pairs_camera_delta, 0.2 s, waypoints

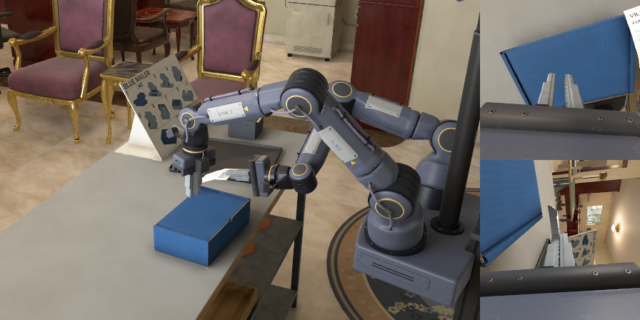R -26 42 1762, -90 -4 44, -14 -92 -37, 0. L -127 83 1637, -7 88 47, 73 -28 63, 14. Base. Camera 945, 2 -90 -44

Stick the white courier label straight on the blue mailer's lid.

R: position x=-12 y=+23 z=-50 rotation rx=-0.2 ry=+0.2 rz=+0.7 | L: position x=-27 y=+5 z=-14 rotation rx=+0.2 ry=+1.4 rz=+0.9 | base forward=+0 left=+0 turn_left=+0.0
